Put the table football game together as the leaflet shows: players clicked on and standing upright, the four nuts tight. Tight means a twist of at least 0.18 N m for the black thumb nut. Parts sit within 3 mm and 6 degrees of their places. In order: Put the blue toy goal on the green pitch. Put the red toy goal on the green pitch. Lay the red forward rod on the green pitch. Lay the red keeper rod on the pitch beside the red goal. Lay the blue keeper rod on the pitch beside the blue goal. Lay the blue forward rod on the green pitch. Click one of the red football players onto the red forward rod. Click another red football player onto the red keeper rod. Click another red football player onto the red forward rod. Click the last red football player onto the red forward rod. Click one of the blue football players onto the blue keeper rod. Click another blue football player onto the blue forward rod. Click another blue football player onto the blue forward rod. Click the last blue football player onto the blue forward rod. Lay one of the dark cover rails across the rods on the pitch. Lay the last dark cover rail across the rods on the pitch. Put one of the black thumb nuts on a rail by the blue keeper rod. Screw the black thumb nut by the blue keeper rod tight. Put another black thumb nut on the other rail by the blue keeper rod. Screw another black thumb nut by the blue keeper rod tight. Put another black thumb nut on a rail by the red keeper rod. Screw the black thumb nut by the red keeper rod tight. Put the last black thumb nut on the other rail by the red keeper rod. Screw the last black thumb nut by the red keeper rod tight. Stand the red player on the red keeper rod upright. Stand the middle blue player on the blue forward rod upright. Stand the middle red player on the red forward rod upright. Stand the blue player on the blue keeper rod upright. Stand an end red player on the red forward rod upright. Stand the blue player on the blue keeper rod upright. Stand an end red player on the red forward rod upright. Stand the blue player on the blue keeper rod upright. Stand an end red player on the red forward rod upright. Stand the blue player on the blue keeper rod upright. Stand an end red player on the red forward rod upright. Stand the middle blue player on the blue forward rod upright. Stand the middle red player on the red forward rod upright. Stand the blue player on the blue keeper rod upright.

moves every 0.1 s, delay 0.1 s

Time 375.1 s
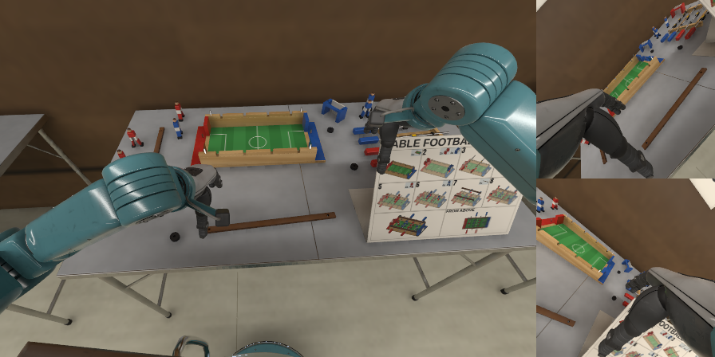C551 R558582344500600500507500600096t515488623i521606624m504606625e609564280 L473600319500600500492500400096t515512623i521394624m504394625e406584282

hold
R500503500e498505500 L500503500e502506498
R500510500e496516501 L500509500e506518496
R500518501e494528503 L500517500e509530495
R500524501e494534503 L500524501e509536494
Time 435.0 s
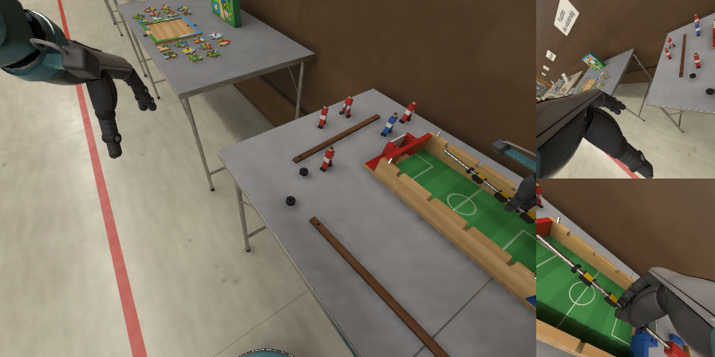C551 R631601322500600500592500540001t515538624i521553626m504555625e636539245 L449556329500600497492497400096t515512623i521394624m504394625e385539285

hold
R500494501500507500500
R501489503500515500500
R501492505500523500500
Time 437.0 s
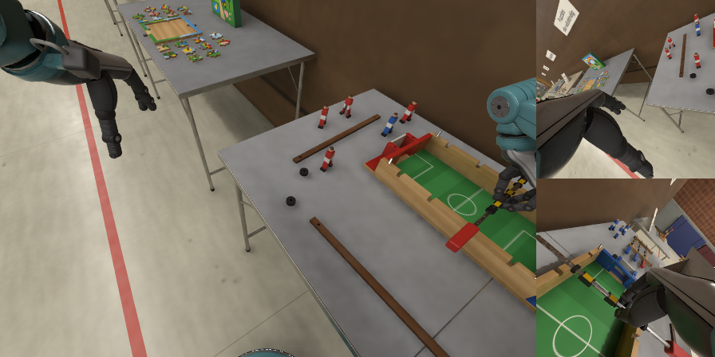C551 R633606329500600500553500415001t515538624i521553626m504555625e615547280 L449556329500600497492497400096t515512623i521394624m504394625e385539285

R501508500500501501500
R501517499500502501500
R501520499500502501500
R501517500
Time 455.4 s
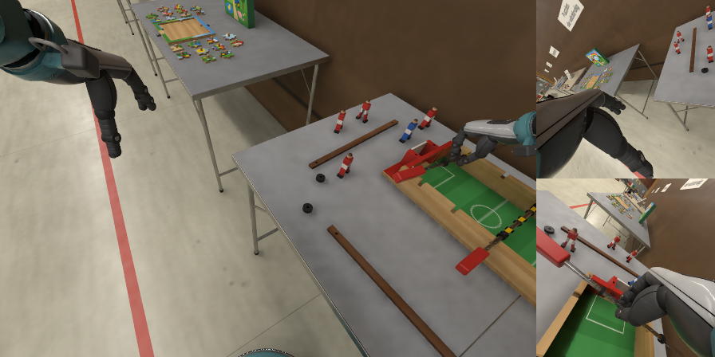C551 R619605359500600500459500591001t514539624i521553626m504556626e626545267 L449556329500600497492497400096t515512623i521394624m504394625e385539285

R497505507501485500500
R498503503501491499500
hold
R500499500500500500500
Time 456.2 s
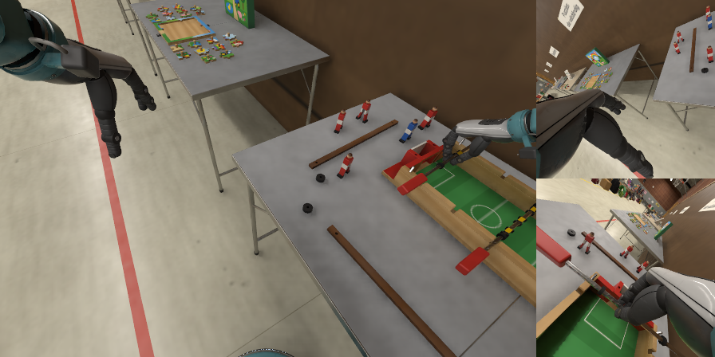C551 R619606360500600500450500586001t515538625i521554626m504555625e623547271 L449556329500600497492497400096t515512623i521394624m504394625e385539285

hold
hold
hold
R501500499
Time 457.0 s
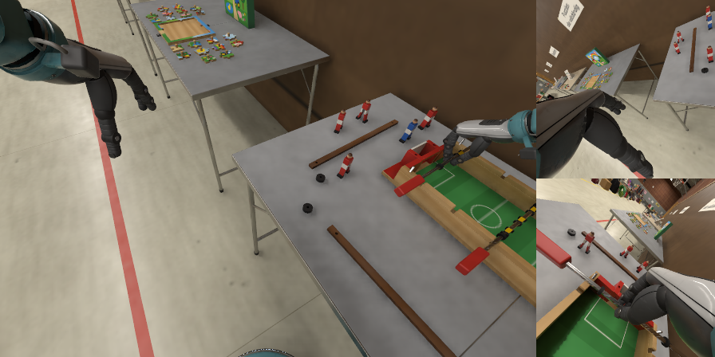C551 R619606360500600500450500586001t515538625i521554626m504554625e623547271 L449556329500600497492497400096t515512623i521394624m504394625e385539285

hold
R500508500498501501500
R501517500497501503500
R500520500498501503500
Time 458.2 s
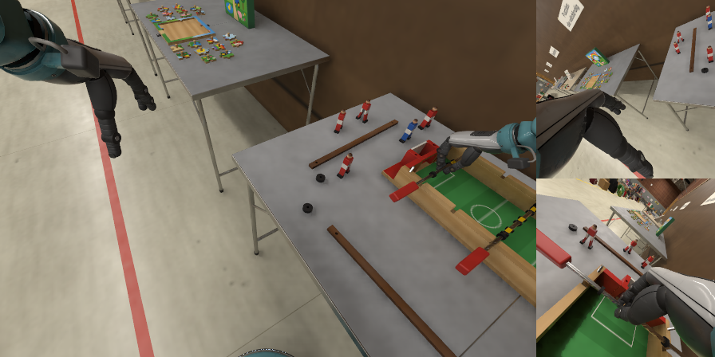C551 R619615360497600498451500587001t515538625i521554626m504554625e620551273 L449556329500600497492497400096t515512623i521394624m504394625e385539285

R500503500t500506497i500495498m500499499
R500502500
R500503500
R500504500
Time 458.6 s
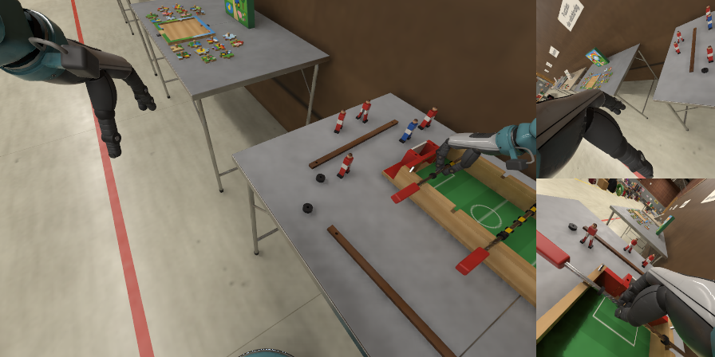C551 R619616359496600497452501588000t515539624i521553626m504555625e620552274 L449556329500600497492497400096t515512623i521394624m504394625e385539285

R499504500
R500504500
R500505500
R500506500
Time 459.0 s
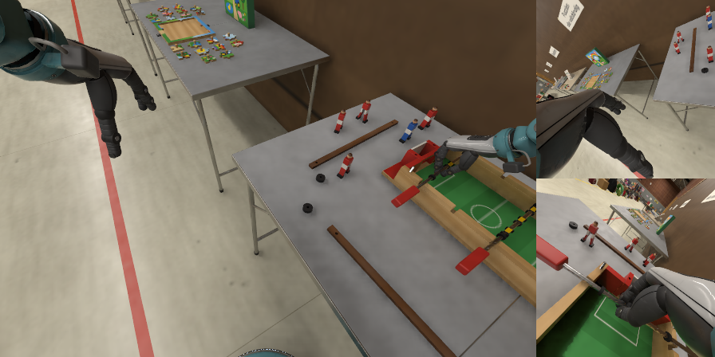C551 R619618360496600497452501588000t515541623i521552625m504554625e619553274 L449556329500600497492497400096t515512623i521394624m504394625e385539285

R500506500t501503500i499496499
R500505500
R500503500
Rm500499500
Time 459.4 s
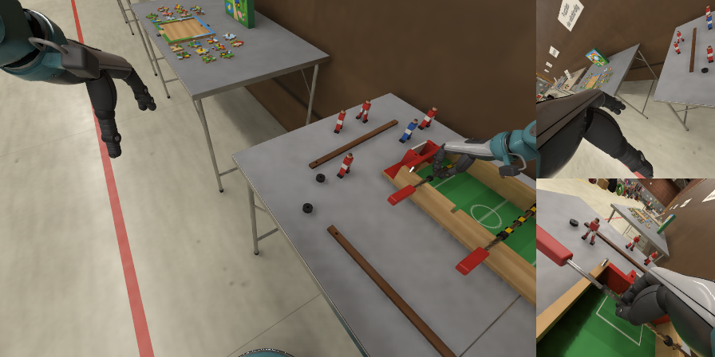C551 R619620359496600497452501588000t515541624i521552626m504554624e618554275 L449556329500600497492497400096t515512623i521394624m504394625e385539285

Rt501504499
Ri500495498
hold
hold
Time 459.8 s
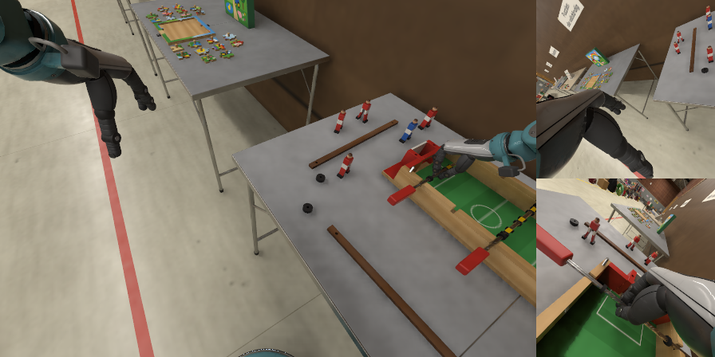C551 R619620359496600497452501588000t515541624i521551625m504553624e618554275 L449556329500600497492497400096t515512623i521394624m504394625e385539285

Rt501501499i500500499
Rt500499500i500503500
R500499500t500497500i500504500m500503500
Rt500494500i500506500m500506500
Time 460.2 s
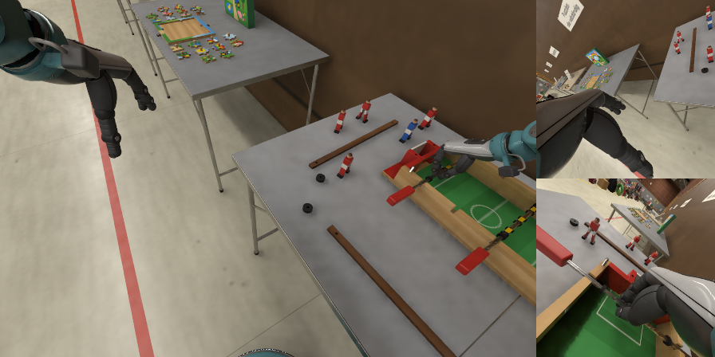C551 R619620359496600497452501588000t515539624i521555625m504554625e618554275 L449556329500600497492497400096t515512623i521394624m504394625e385539285

Rt500491500i500508500m500509500
Rt500489501i500511500m500511501
Rt500493501i500508500
hold
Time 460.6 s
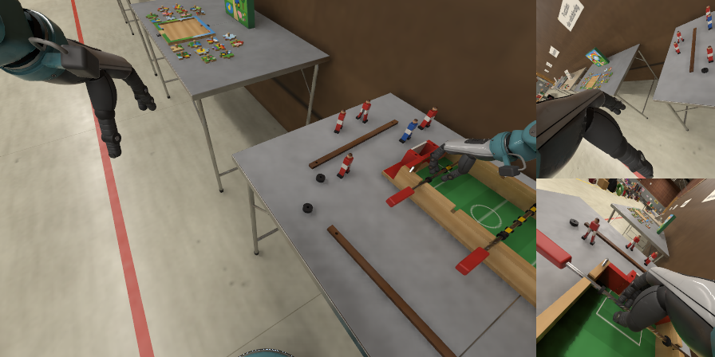C551 R619620359496600497452501588022t515529624i521565625m504565625e618554275 L449556329500600497492497400096t515512623i521394624m504394625e385539285

Rm500501500
hold
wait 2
R500493500e503493499
R500481500
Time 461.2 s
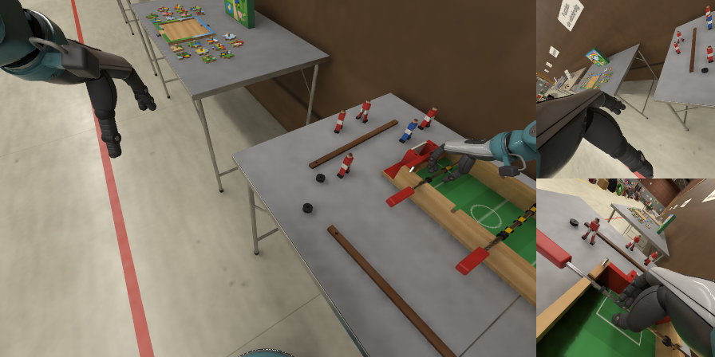C551 R619619359496600497452501588024t515528625i521567625m504566625e619553275 L449556329500600497492497400096t515512623i521394624m504394625e385539285

R503473498500507500500
R508474494500518499500
R512480491501527499500
R513487489501532499500
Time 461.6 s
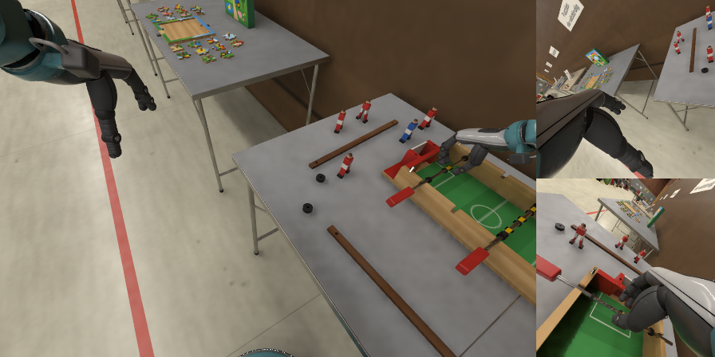C551 R623608357497600499478501598024t515528625i521567625m504566625e627546266 L449556329500600497492497400096t515512623i521394624m504394625e385539285

R512491489500534499500
R512493489500535499500
R513495489500535499500
R514495490501535499500
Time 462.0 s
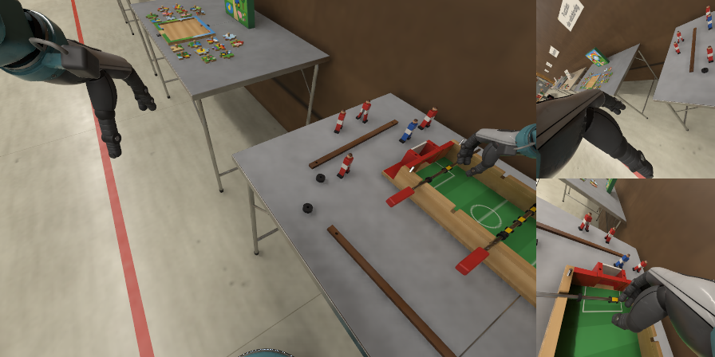C551 R628606352499600500528501596024t515528625i521567625m504566625e631541259 L449556329500600497492497400096t515512623i521394624m504394625e385539285

R513494491501532499500e502495497
R511495492500528499500e500495501
R509496494499523499500
R507498496499517499500
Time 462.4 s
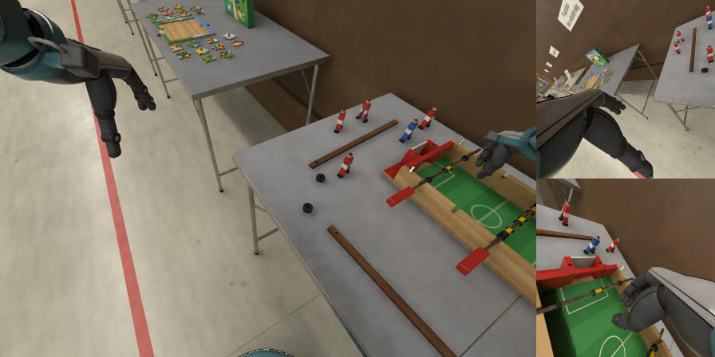C551 R632604349500600500560500580024t515528625i521567625m504566625e632540258 L449555329500600497492497400096t515512623i521394624m504394625e385539285

R504499497500511500500
R502500498500505500500
hold
hold
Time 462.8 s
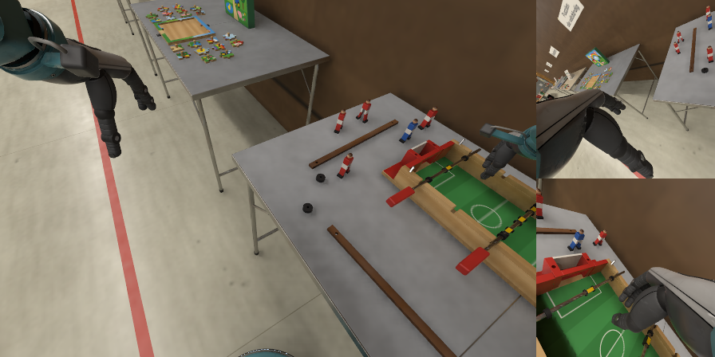C551 R633603348500600500567500574024t515528625i521567625m504566625e631540259 L449555329500600497492497400096t515512623i521394624m504394625e385539285

B499499500
B496497499
B491493497
B484488495
B477483493
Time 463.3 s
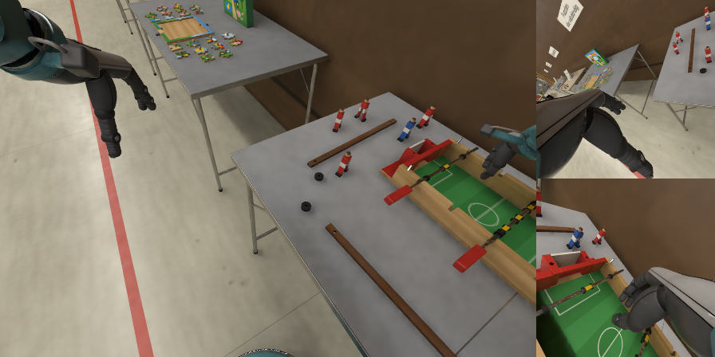C551 R633603348500600500567500574024t515528625i521567625m504566625e632540257 L449556329500600497492497400096t515512623i521394624m504394625e386539283

B471478491
B466474489
B461470487
B456467486
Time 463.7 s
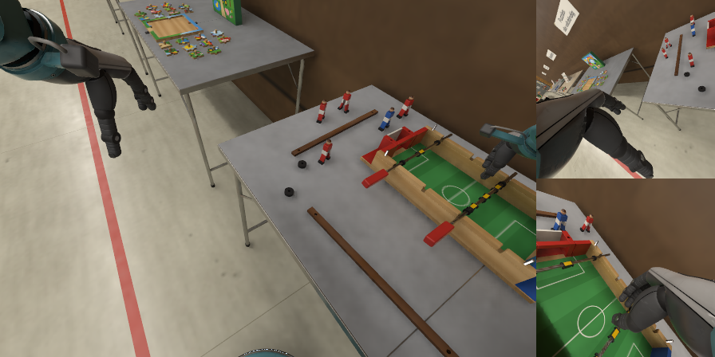C551 R633603348500600500567500574024t515528625i521567625m504566625e631540259 L449556329500600497492497400096t515512623i521394624m504394625e385539284

B452464485
B449462484
B447461483
B446460482
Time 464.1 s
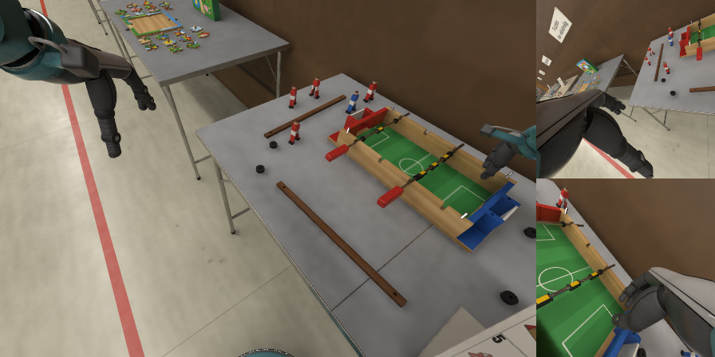C551 R633603348500600500567500574024t515528625i521567625m504566625e631540259 L449556329500600497492497400096t515512623i521394624m504394625e385539285

B445459482
B445459483
B447460483
B449462483
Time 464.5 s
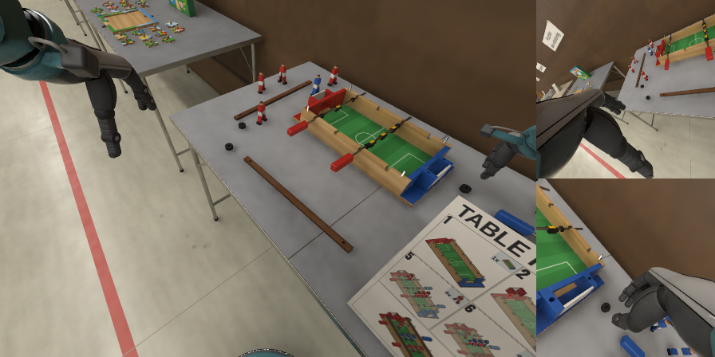C551 R633603348500600500567500574024t515528625i521567625m504566625e633540255 L449555329500600497492497400096t515512623i521394624m504394625e387539283

R499500501 B451464484
B455466486
B459469487
B464472488
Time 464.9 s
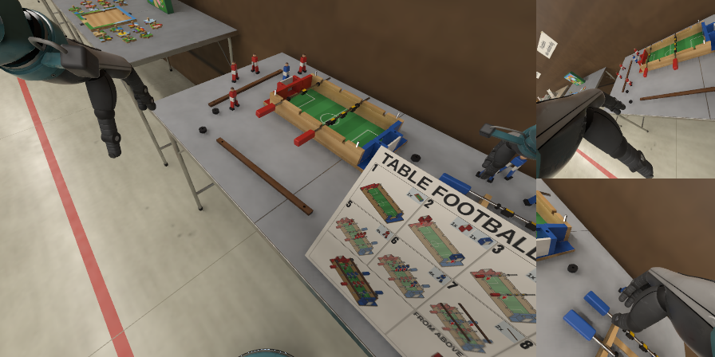C551 R633603349500600500567500574024t515528625i521567625m504566625e631540260 L449555329500600497492497400096t515512623i521394624m504394625e384539285

B469476490
B475481492
B481486494
B487491496
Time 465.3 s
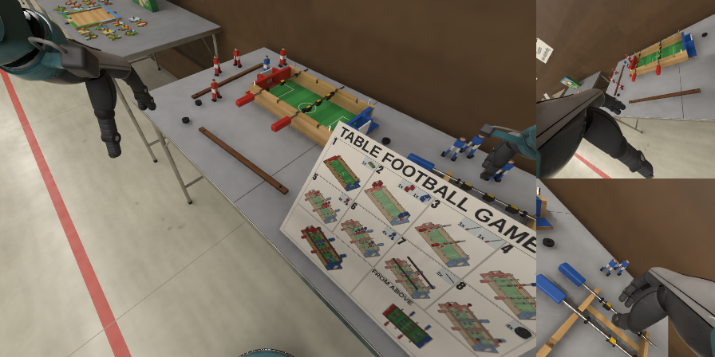C551 R633603349500600500567500574024t515528625i521567625m504566625e631540258 L449555329500600497492497400096t515512623i521394624m504394625e385539284

B494496498
hold
hold
hold
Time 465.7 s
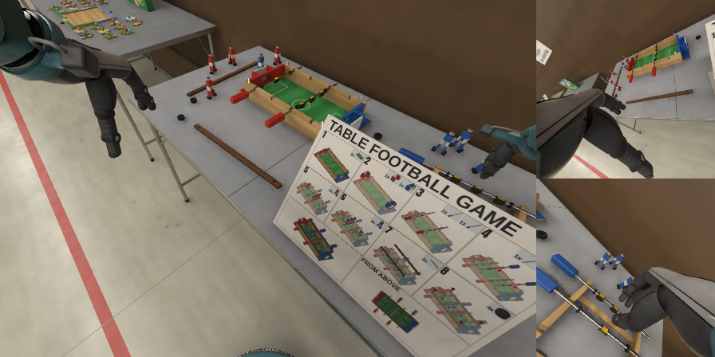C551 R633603348500600500567500574024t515528625i521567625m504566625e631540259 L449556329500600497492497400096t515512623i521394624m504394625e385539284

hold
hold
hold
R499511499t500502500i500498500m500498500
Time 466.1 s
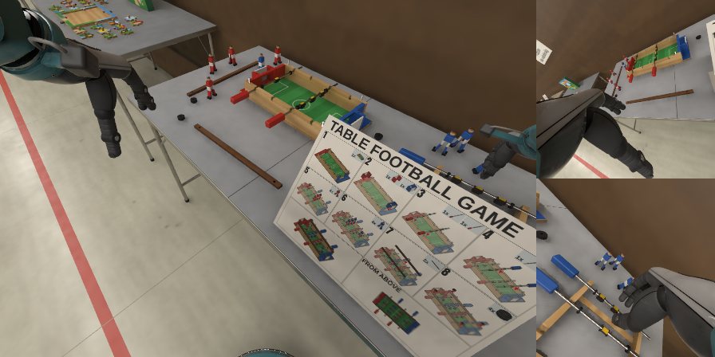C551 R633603349500600500567500574024t515528625i521567625m504566625e631540259 L449556329500600497492497400096t515512623i521394624m504394625e385539285

R499523498t501505499i500499500m500499500
R499535498t501507498i500497499m500498499
R499541498t500501500i499500500m500499500
R498541498t500498500i500499500
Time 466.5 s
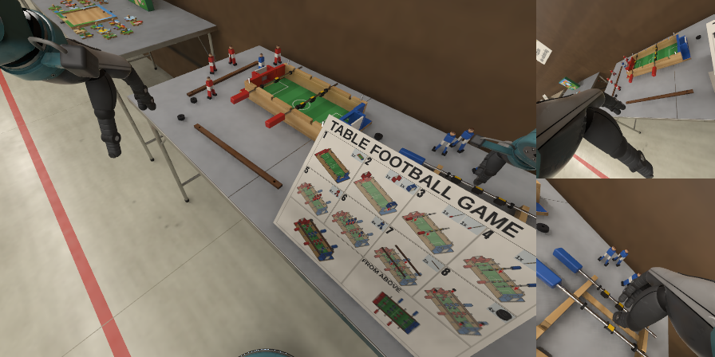C551 R633614348500600500567500574017t516533623i521564625m504565625e630545261 L449556329500600497492497400096t515512623i521394624m504394625e385539285

R499537498t500497501
R499528499500500500500
R500519499
R499509500
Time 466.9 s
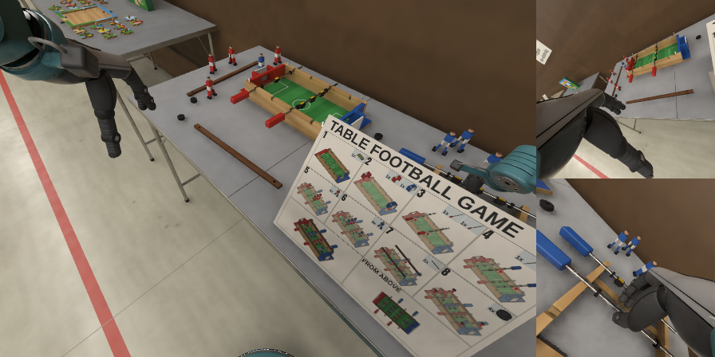C551 R632628347500600500567500574019t515530624i521564625m504564625e627550263 L449556329500600497492497400096t515512623i521394624m504394625e385539285

R500503500
hold
R500500500
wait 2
Rt500505500i500497501m500495500
hold
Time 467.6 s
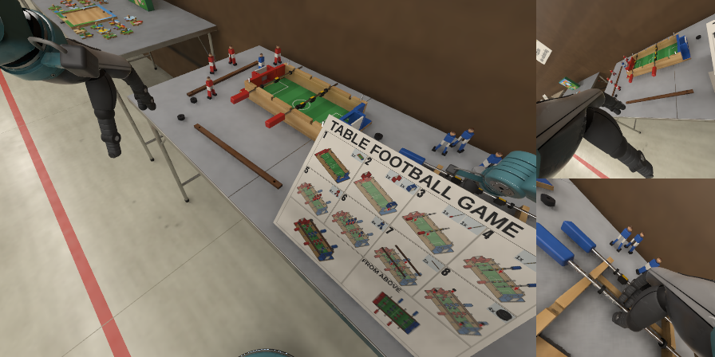C551 R632630347500600500567500574018t515531625i521563625m504563625e627550263 L449556329500600497492497400096t515512623i521394624m504394625e385539285

Rt500505500i500495500m500495500
Rt500505500i500493500m500495500
Rt500505500i500494500m500495500
Rt500505500i500494500m500495500
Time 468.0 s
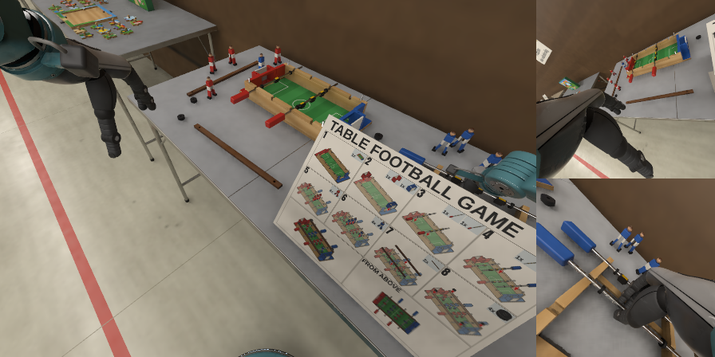C551 R632630347500600500567500574006t516537625i521557626m504557626e627550263 L449556329500600497492497400096t515512623i521394624m504394625e385539285

Rt500501499m500499499
Rt500504498i500496498m500498499
Rt500506497i499495497m500498498
Rt500507498m500497499
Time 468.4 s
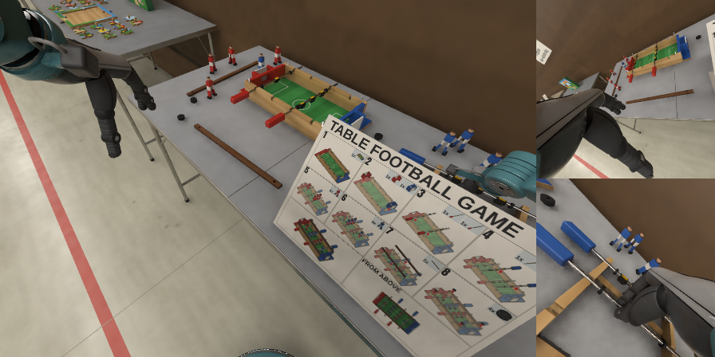C551 R632630347500600500567500574003t515538624i521555626m504556625e627550263 L449556329500600497492497400096t515512623i521394624m504394625e385539285

R500492500
R500479500i500496499e505488496
R500464500e507482494
R500452500e508480491
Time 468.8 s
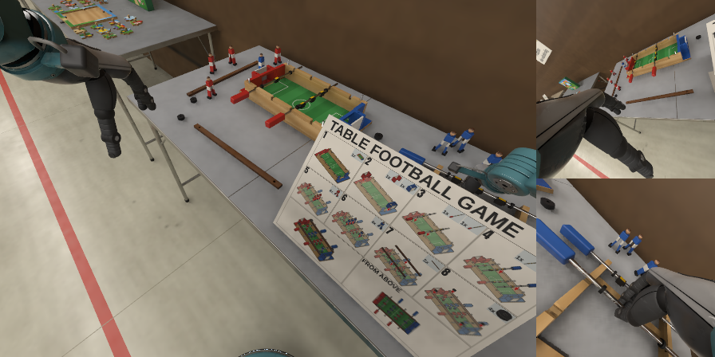C551 R632624347500600500567500574002t515539624i521555625m504555626e629546261 L449555329500600497492497400096t515512623i521394624m504394625e385539285

R500447500e508480490
R500449500
R500457500
R500467500
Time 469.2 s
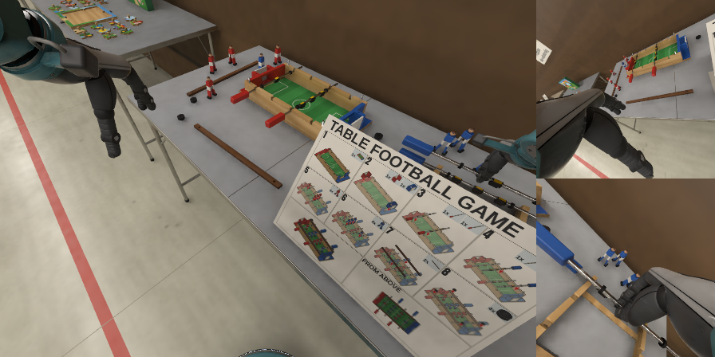C551 R632601347500600500567500574002t515539624i521554625m504555626e632539258 L449555329500600497492497400096t515512623i521394624m504394625e385539285

R500480500
R500491500
hold
hold
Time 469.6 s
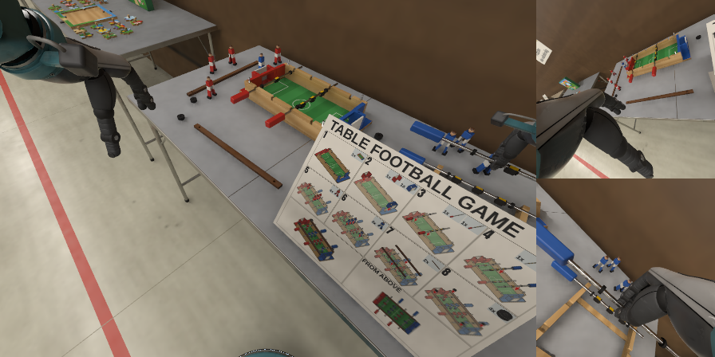C551 R632596347500600500567500574002t515539624i521554625m504555626e632537257 L449555329500600497492497400096t515512623i521394624m504394625e385539285

hold
B502502500
B507507500
B513512500
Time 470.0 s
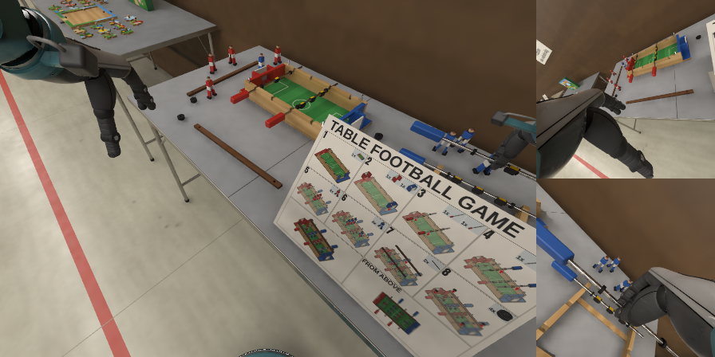C551 R632596347500600500567500574002t515539624i521554625m504555626e631538258 L449555329500600497492497400096t515512623i521394624m504394625e384539286

B518517500
B523522499
B527527499
B531531500
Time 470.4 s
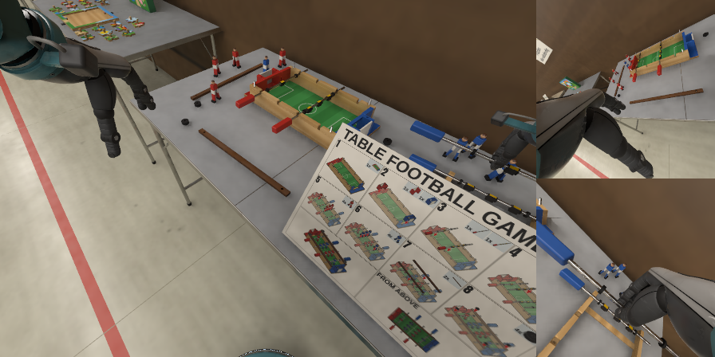C551 R632596347500600500567500574002t515539624i521554625m504555626e632538258 L449555329500600497492497400096t515512623i521394624m504394625e384539285

B535534500
B539538499
B542541499
B545543500
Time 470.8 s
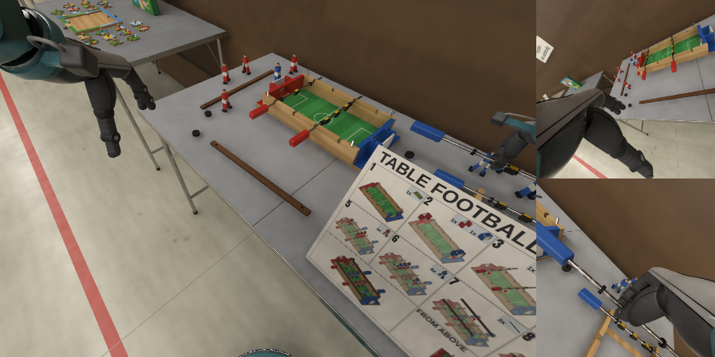C551 R632596347500600500567500574002t515539624i521554625m504555626e632538257 L449555329500600497492497400096t515512623i521394624m504394625e384539285

B547545500
B548547499
B549548499
B550549499
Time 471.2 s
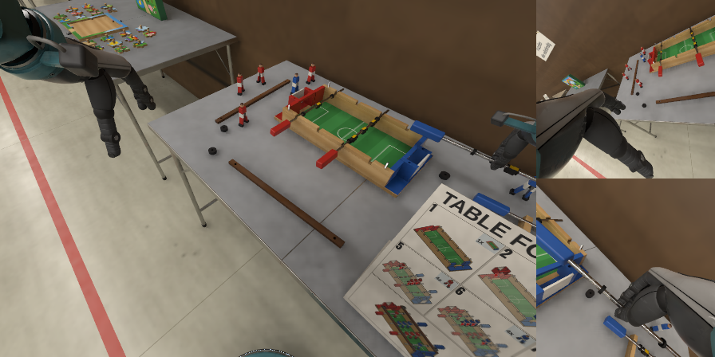C551 R632596347500600500567500574002t515539624i521554625m504555626e632537257 L449555329500600497492497400096t515512623i521394624m504394625e385539285

Rt502506499 B551549500
B550548500
B548547499
B547545499
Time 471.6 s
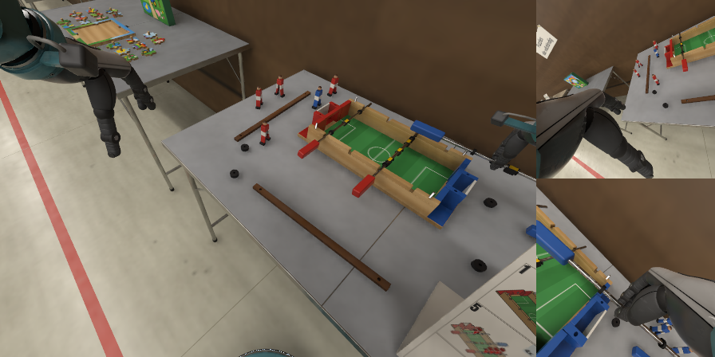C551 R632596347500600500567500574002t516538625i521555626m504555625e630537260 L449555329500600497492497400096t515512623i521394624m504394625e382539287

B545543499
B542541500
B539538500
B536535500
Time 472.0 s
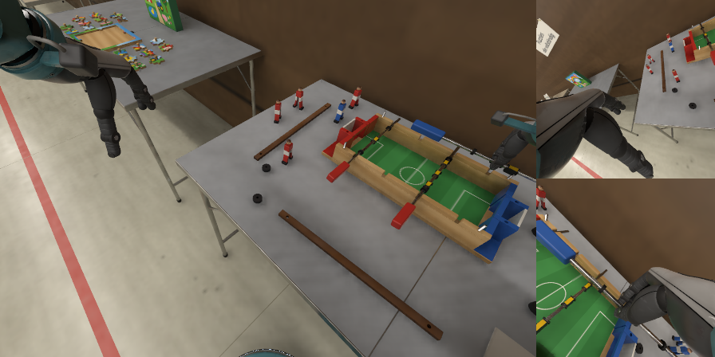C551 R632596347500600500567500574001t516539625i521555626m504555625e632537257 L449555329500600497492497400096t515512623i521394624m504394625e385539285

B532531499
B528527499
B523522500
B518517500
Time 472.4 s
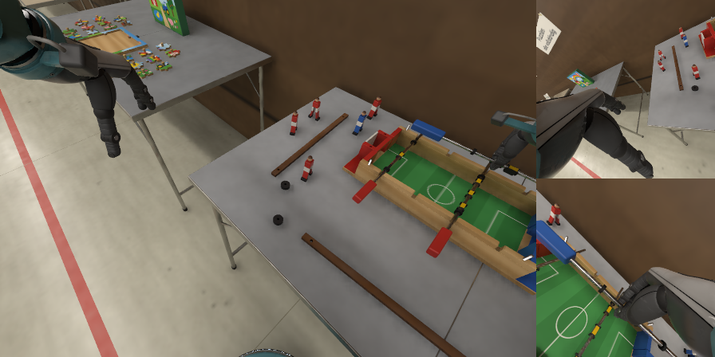C551 R632596347500600500567500574001t516539625i521555626m504555625e632537257 L449555329500600497492497400096t515512623i521394624m504394625e385539284

Rt500506498 B513513500
B508508500
hold
hold
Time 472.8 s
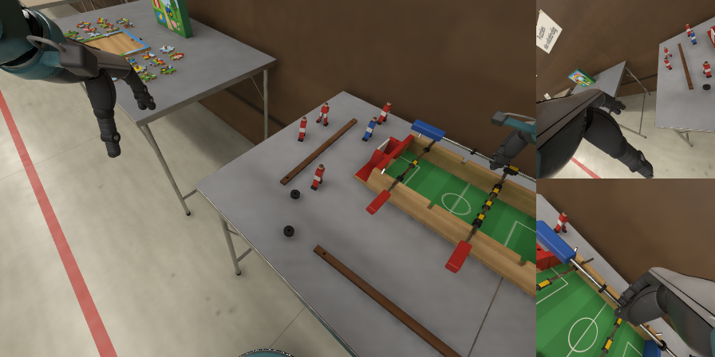C551 R632596347500600500567500574001t516539625i521555626m504555625e632537257 L449555329500600497492497400096t515512623i521394624m504394625e385539284

hold
hold
hold
hold
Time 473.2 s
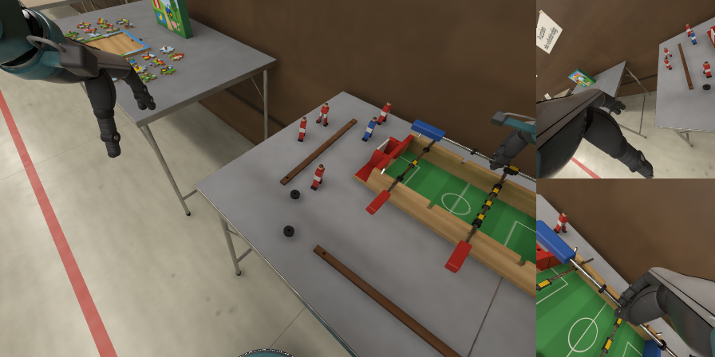C551 R632596347500600500567500574001t516539625i521555626m504555625e632537257 L449555329500600497492497400096t515512623i521394624m504394625e385539285

hold
R504500496500507500500
R507501492500514500500
R511502489500521500500
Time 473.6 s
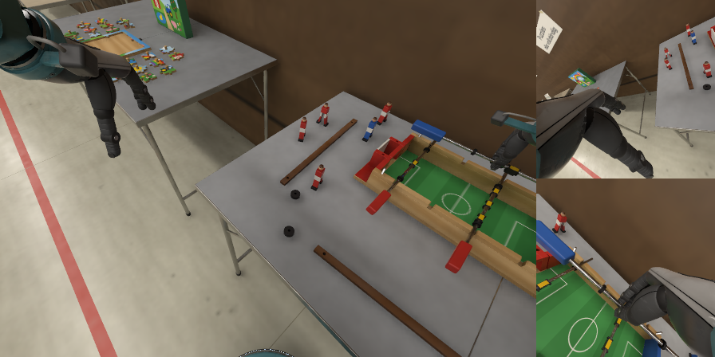C551 R634596345500600500574500567001t516539625i521555626m504555625e632538257 L449555329500600497492497400096t515512623i521394624m504394625e385539285

R514502486500526500500
R515503485500529500500
R515503484500529500500
R515503485499529500500
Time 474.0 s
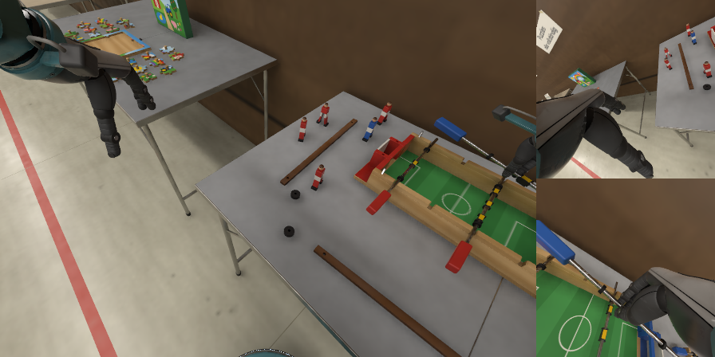C551 R640597339500600500595500533001t516539625i521555626m504555625e631539259 L449555329500600497492497400096t515512623i521394624m504394625e385539285

R515502485499529500500
R515502484500530500500e496499508
R515503484500529500500
R516502484500529499500
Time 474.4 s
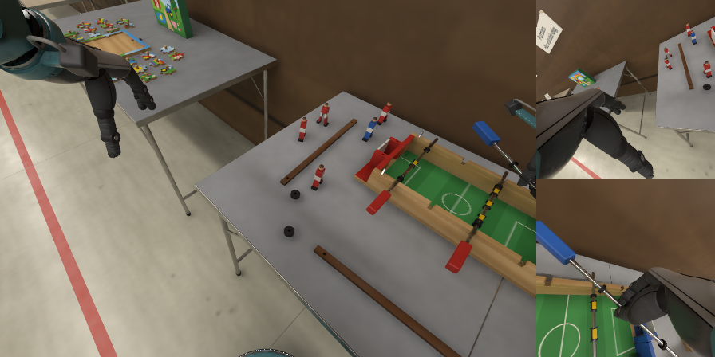C551 R646598333500600501600501495001t516539625i521555626m504555625e629539263 L449555329500600497492497400096t515512623i521394624m504394625e385539285

R515503485499529499500
R515504485499529500500
R515505485500529500500
R514506485500527500500
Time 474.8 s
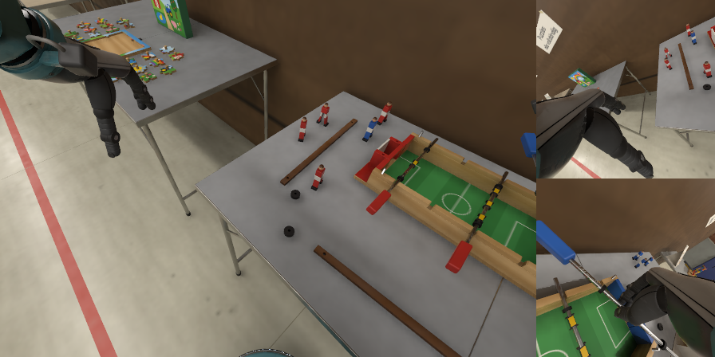C551 R653600326500600500586500449001t516539625i521555626m504555625e627541267 L449555329500600497492497400096t515512623i521394624m504394625e385539285

R512508488500523500500
R509511491500516500500
R505512495500510500500
R503508497
